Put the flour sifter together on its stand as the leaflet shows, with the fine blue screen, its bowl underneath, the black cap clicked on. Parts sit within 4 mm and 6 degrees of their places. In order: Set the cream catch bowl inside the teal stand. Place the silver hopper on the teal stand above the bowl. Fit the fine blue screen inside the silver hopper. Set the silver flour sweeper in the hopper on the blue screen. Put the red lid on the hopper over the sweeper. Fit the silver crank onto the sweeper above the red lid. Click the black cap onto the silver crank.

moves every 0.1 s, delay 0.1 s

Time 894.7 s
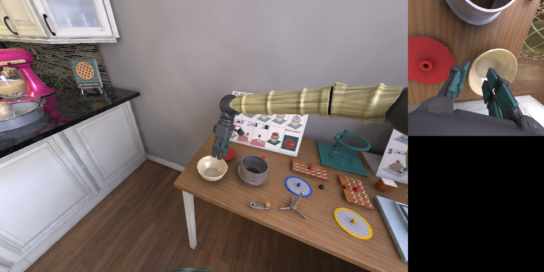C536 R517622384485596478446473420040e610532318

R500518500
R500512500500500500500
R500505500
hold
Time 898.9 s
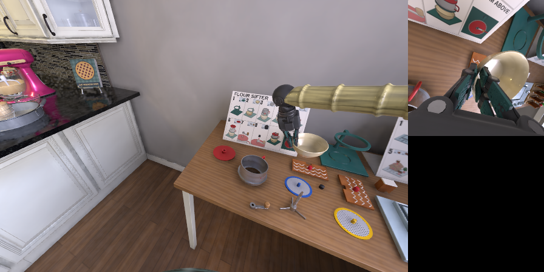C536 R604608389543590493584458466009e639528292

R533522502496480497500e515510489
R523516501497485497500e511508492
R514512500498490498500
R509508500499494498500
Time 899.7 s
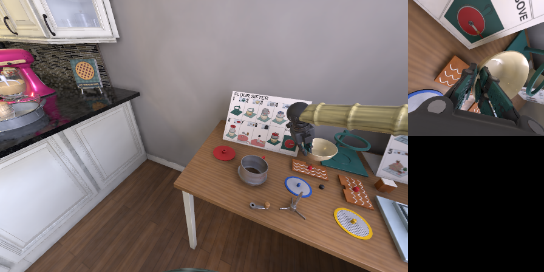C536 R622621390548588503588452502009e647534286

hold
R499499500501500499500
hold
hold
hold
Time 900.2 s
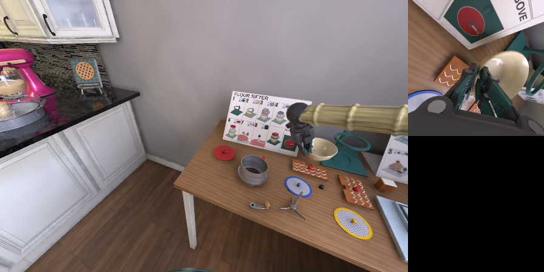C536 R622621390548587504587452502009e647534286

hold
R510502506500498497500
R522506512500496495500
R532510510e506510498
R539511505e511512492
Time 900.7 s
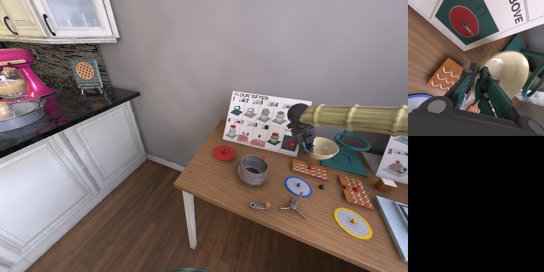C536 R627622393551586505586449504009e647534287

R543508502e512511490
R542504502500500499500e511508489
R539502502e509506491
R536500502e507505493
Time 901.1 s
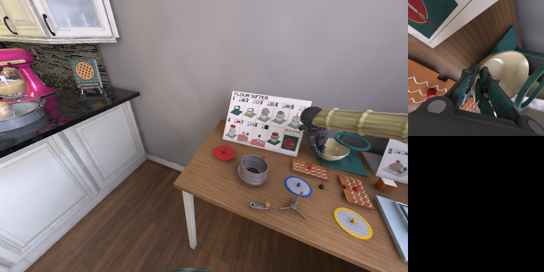C536 R645626395551586505586449505009e652539283

R530500501
R523500501
R515501501
R509502501
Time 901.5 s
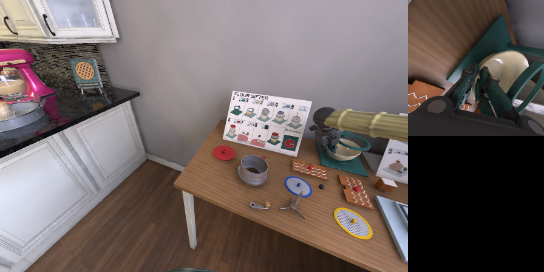C536 R658627395551586505586448505009e654541280

R505504500
R501505500
R499503500
hold
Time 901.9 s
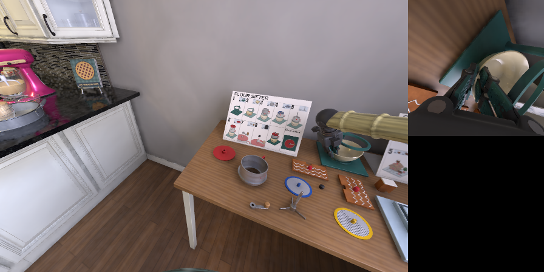C536 R661629396551586505585448505009e655542280

hold
R500501499500500500514
hold
hold
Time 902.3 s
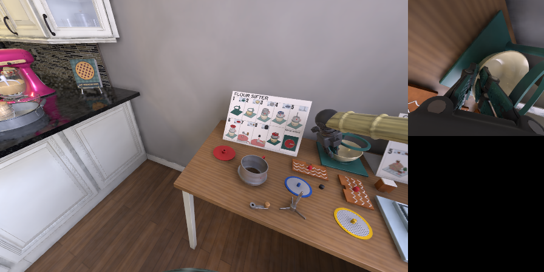C536 R661629396552585505585448505013e655542280

hold
hold
hold
R500499500
R501498501500500495500e498499502
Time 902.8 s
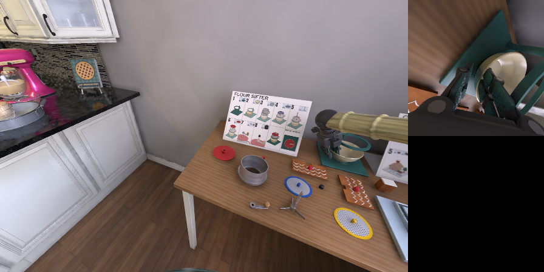C536 R661630396552585505585448505024e655542280

R502496501501500490500e495497506
R500494500501500489500e494494506
R499491500501500489500
R495487500501500491500
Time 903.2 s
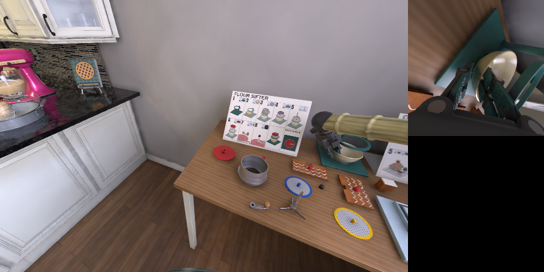C536 R662628396561579506579439505023e653541282

R490484499500500495500
R484480498500500499500e496490500
R479479498500500503500e498491497
R477480498499500505500e498491497
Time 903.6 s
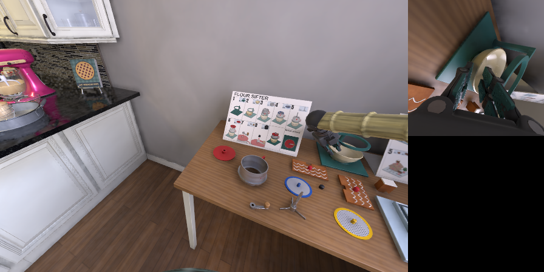C536 R658622395567574507574432505023e651536283

R476485498499500506500e498493498
R481490499499500506500
R488493499500500505500
R495497500500501503500
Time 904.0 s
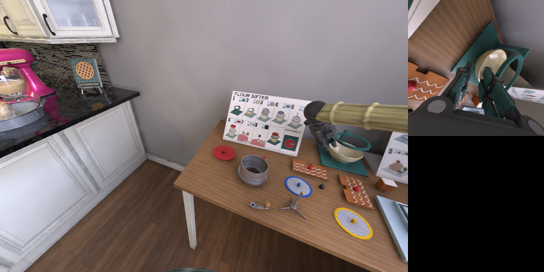C536 R649615395561579506579439505023e650533282

hold
hold
R499499500
hold
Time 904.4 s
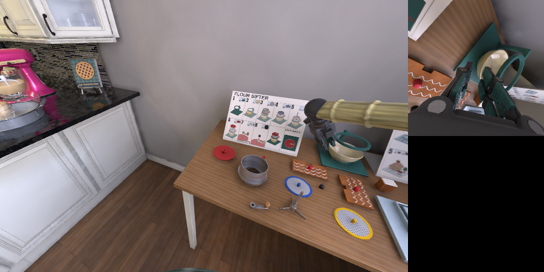C536 R648614394559581506581441505023e650533281

hold
hold
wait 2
R485495497499499502517
R468491492499499505500e500495497
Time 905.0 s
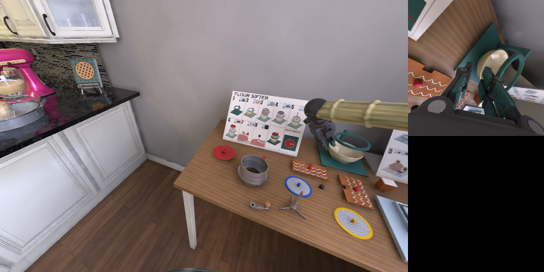C536 R647614395559581506581441505023e650532282

R453488488499498508500e500494497
R444489485498498510500e498494499
R439490485497498511500e495493501
R437492485497498511500e494494503
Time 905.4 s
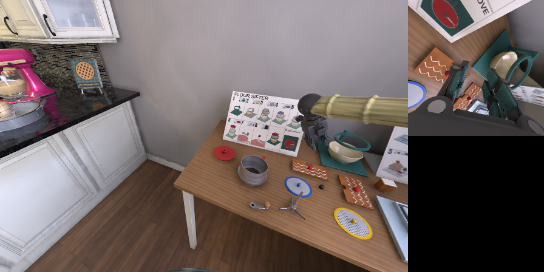C536 R629610390550587506586450508040e649530281

R436493484497498511500e494495505
R436496483497498511500e495499507
R437499484498498512500e494500508
R437501484498498512500e493501510
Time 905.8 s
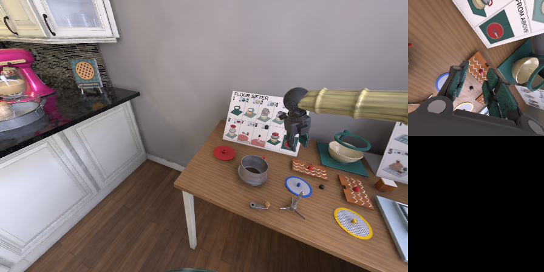C536 R601607383535594504593465513040e647528283

R436501484498498511500e492503512
R436504484498498511500e491505514
R437507484497498512500e491507515
R439508484498498512500e491509516
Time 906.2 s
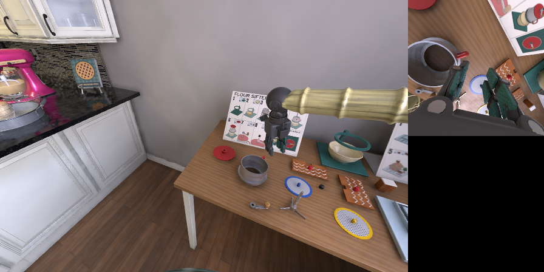C536 R573607376520598503597480516040e643528288

R447508486499498510500e492509514
R456507489499499509500e492508513
R468506492499499507500e494507510
R478505495499499505500e496505507
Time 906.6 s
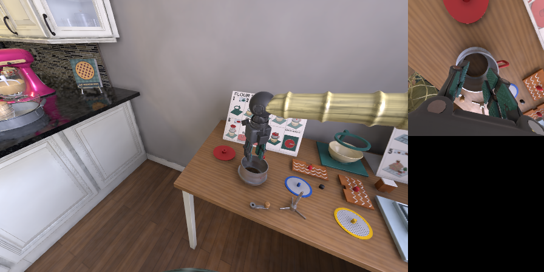C536 R549611370505600501598495519040e639531294

R487503497e498505505
R493502498
R497501499500500501500
hold
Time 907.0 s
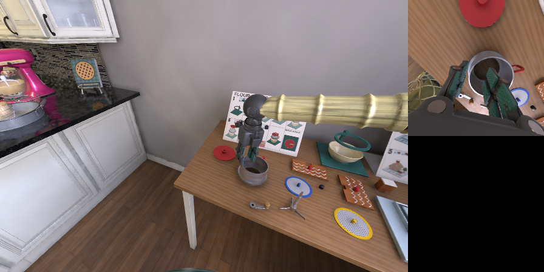C536 R543612368501600500598499520040e637533297

hold
hold
hold
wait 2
R498508495
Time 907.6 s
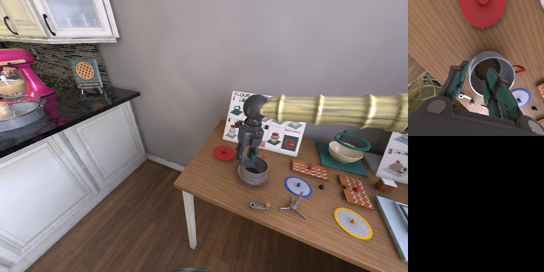C536 R543612368500600500598500520040e637533297

R497517490500499500500
R498523492
R499523497e502512504
R499519499
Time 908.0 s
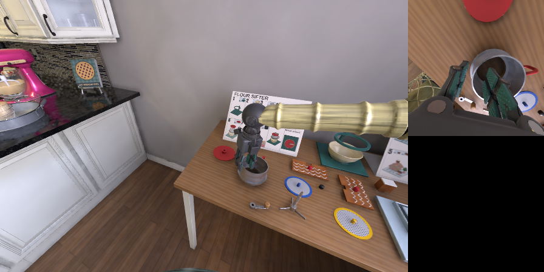C536 R542620366500600500598500521040e638535297

R500512500
R500505499
hold
R500500500
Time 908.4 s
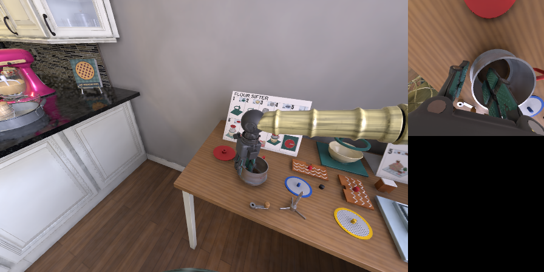C536 R542625365500600500598500521040e638538299

hold
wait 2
R500500500500500500460
hold
hold
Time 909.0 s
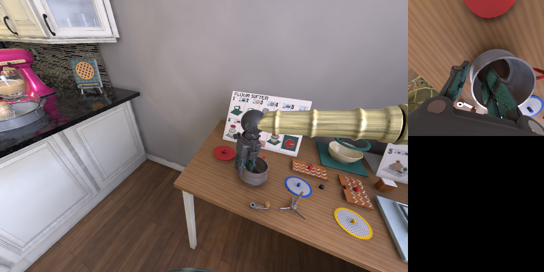C536 R542625365500600500598500521028e638538298

hold
hold
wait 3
R499497500
R499492500
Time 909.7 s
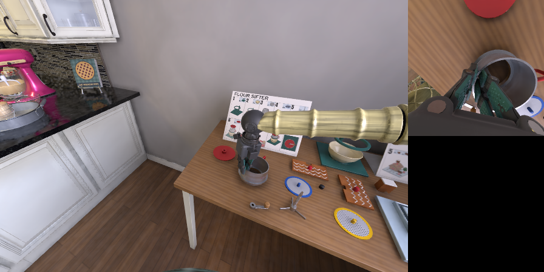C536 R542625365500600500598500521008e638538298

R500485500
R500478500e500492496
R499477500
R499482500
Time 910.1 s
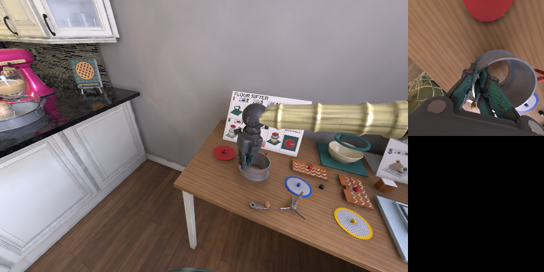C536 R542617365500600500598500521008e638535297

R500488500
R500494500
hold
hold
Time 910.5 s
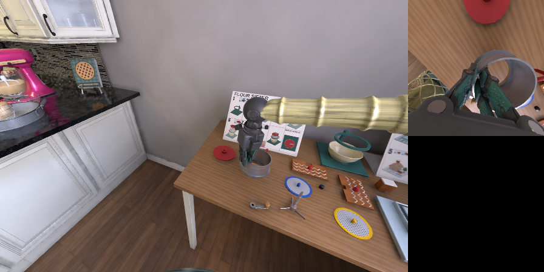C536 R542613365500600500598500521008e638532296

hold
R513495504500503500500
R528491509500507500500
R542486514500511500500e517500481
R551483517500513499500e519500478
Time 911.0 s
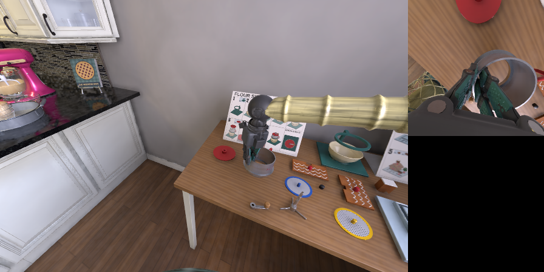C536 R548612367499600500599501516008e641532293

R554480518500514499500e517498478
R554479518500515499500e515497479
R554479518500515499500e512496481
R554479518500514499500e510496483
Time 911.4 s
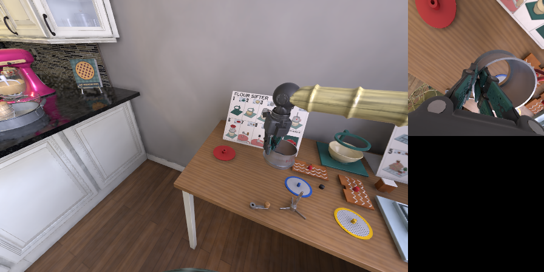C536 R571603375499600500600501494008e649532283

R553478518500514499500e508497486
R553478518500514499500e506497489
R553480518500514499500e504496491
R555481518500515499500e503497494
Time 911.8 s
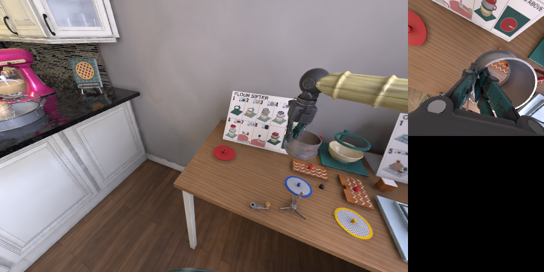C536 R592595382499600500597501475008e652531277

R555482519501515499500e502499497
R555484519501514498500e500499500
R555486519500514498500e498500503
R555488519500514499500
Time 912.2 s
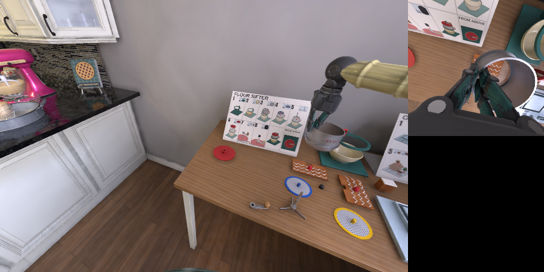C536 R620587391499600500588501452008e654531275

R556492519500514499500
R557495520500515498500
R556499520500515498500e492509517
R554502519500514499500e491513520
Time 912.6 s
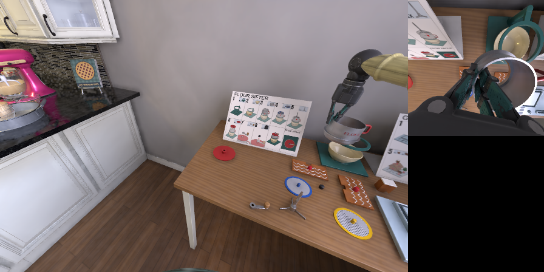C536 R645583399499600500575500434008e651532279

R547507516500512499500e490512520
R537508514501510498500e491511518
R526507510501507498500
R517505507500505498500
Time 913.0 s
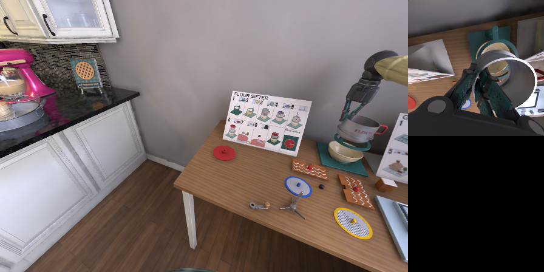C536 R667585406499600500561501421008e647538288

R510504505
R505502503500502499500
hold
hold
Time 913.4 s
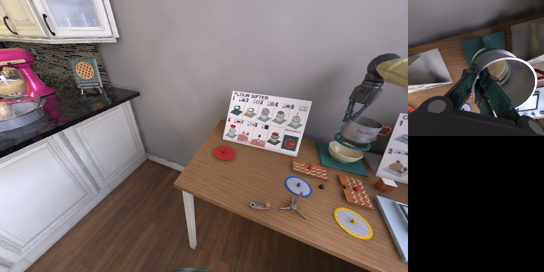C536 R673588408500600500557500418008e646540291

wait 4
R499499500
hold
hold
R499503499499499500500
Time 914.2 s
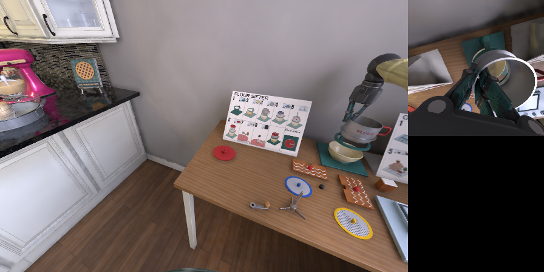C536 R673588409500600500556500417008e646540291

R498507498499498500500
R498512498500498500500
R499515499
R499516499
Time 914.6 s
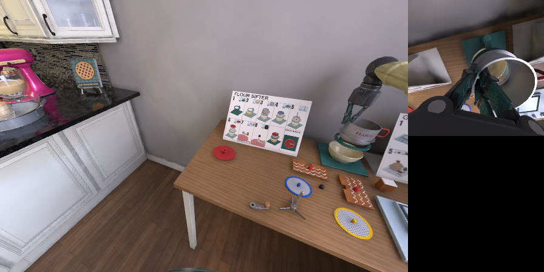C536 R672591408500600500558500419008e647541290

R499515500
R499512500
R499508500
R499504500
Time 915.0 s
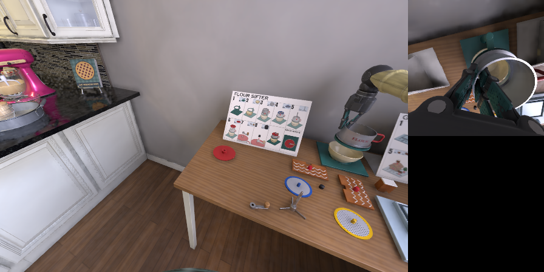C536 R672598408500600500558500419008e648543290

hold
hold
R500501500499500500527
hold
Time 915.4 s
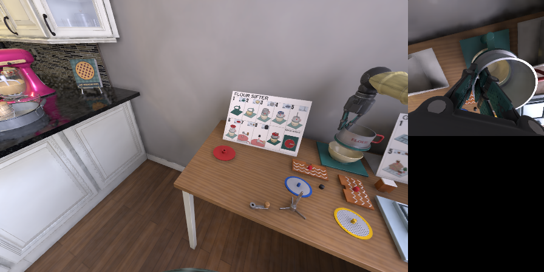C536 R672599408500600500558500419008e648544290

hold
hold
R499493499
R499483500e498496500
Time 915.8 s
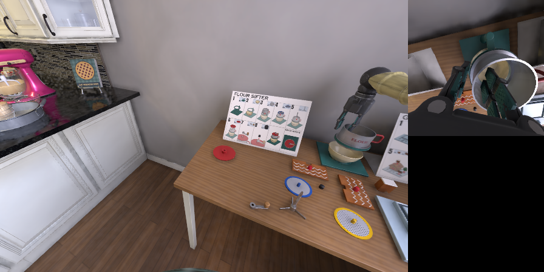C536 R672599408500600499558500419035e648544290

R495472497e499491496
R488463491500501500500
R476467481500502500500
R462485471500502500500
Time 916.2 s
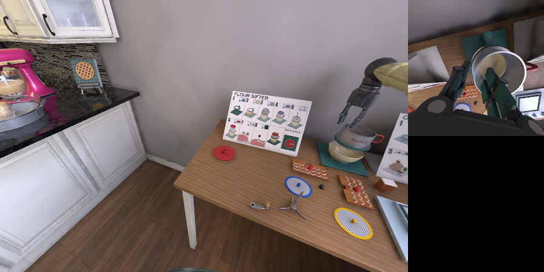C536 R670589406500600500558500418035e648539288

R455504465500502500500e523490460
R454515464500503501500e522497462
R455521464499503501500e519500467
R455523465499503501500e516503473
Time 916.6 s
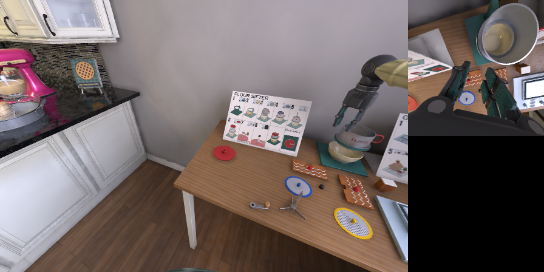C536 R652588392501600501555500416035e656533271

R455526466499503501500
R457530467499503502500
R458532467500502502500
R459534468500502501500e509508486
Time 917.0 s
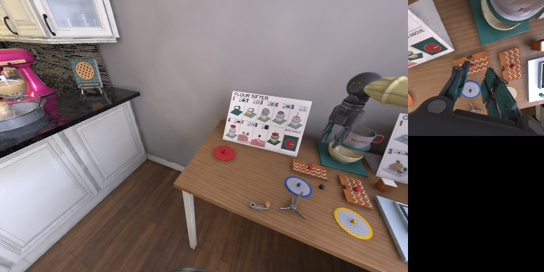C536 R635597379501600500551500414035e662534260

R459535469499503501500e508510490
R460538470499503501500e506510495
R465537473499503501500e505509497
R472532478e503509500
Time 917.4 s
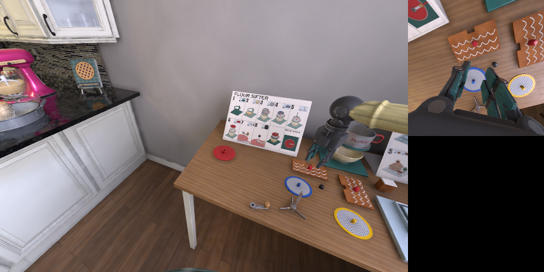C536 R615615363501600500547500412035e665537256

R479525484500501501500
R485519489500501501500
R490512492
R494507495
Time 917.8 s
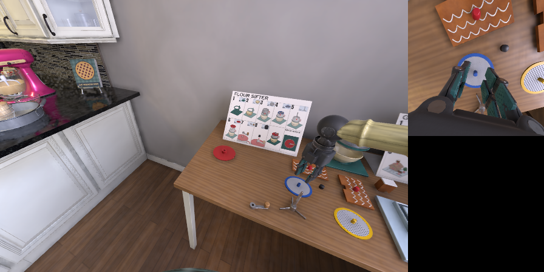C536 R605626356500600500545500411035e666539256

R497503498500501500500
R499501500
hold
hold
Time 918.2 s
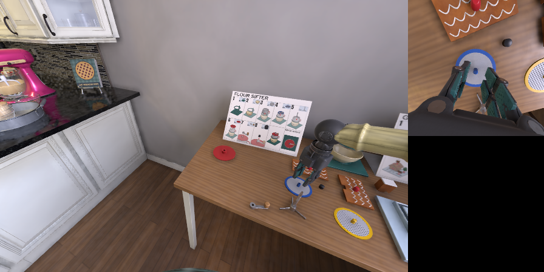C536 R604628354500600500544500410035e666540256

hold
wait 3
R499506498
R498513497
R499518498e502509503
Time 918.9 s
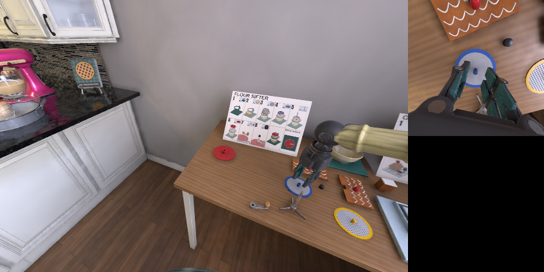C536 R603630354500600500544500410035e667540256

R499519498e502510503
R499515499e501507503
R499509500e500505503
hold
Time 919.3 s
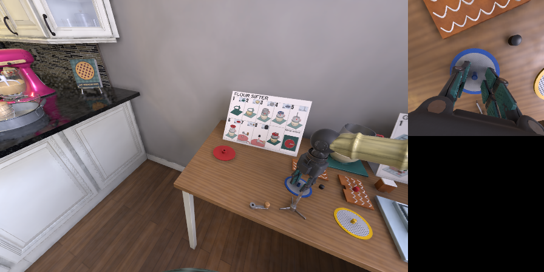C536 R603637353500600500544500410035e667544257

R500501500
hold
hold
R499500500500500500465
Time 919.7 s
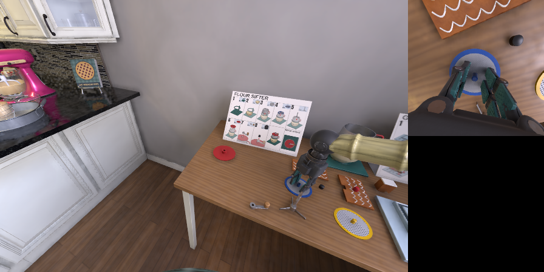C536 R603638353500600500544500410035e667544258

hold
hold
R500499500
hold
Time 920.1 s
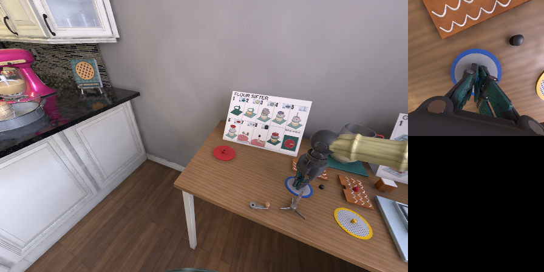C536 R603638353500600500544500410004e667544258

hold
hold
hold
hold
R500495500
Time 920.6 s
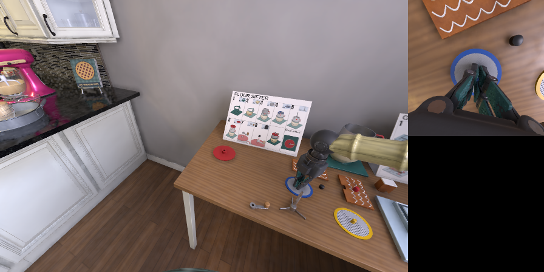C536 R603638353500600500544500410004e667544257

R499489500
R499482499
R499478500
R500479500
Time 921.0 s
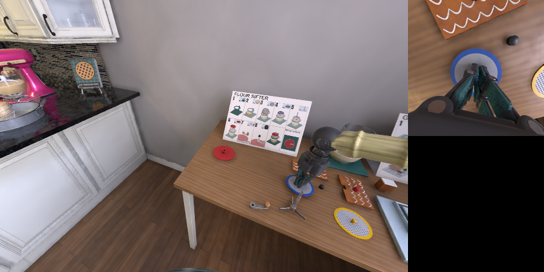C536 R603634353500600500544500410004e667542256

R500484500e499496498
R499492500
R499498500
hold
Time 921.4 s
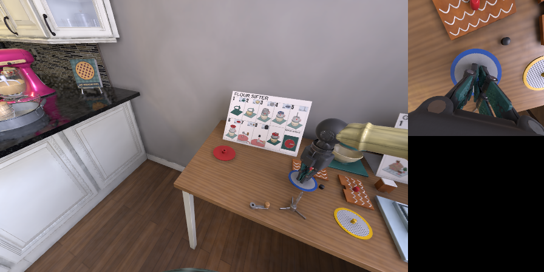C536 R603627353500600500544500410004e667540255

hold
R509491506499500501500
R519481512499501502500
R528470517499503503500e501497494
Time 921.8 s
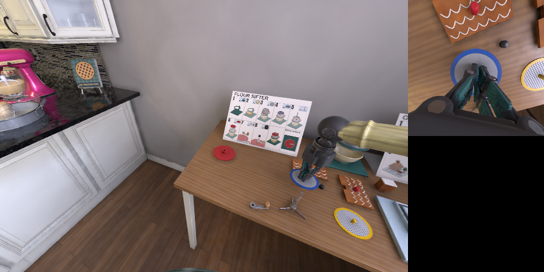C536 R606624355498600499544500410004e667539255

R534463520499503503500e501497495
R537460522499503503500e499495498
R538461523499504503500
R538462523499504504500
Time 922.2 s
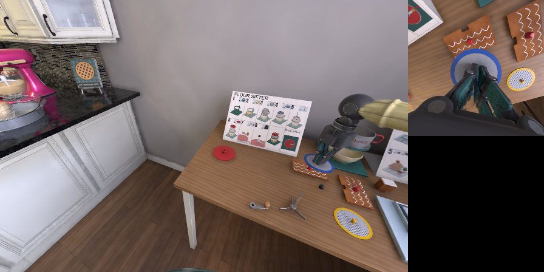C536 R621608364493600498540501408004e667537253

R538461523499503504500
R538463524498503503500e493495513
R539465525498503502500e491497518
R542470526499503503500
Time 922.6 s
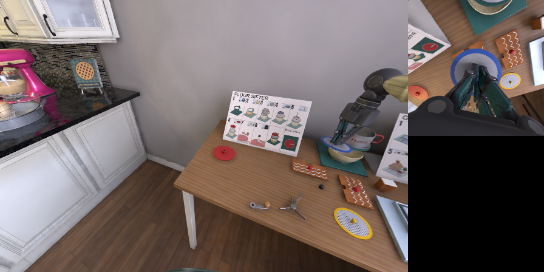C536 R639591375486599496535501406004e664535256

R543474527499504503500
R546480528498504503500
R546488529498503502500e483507537
R540498526499503502500
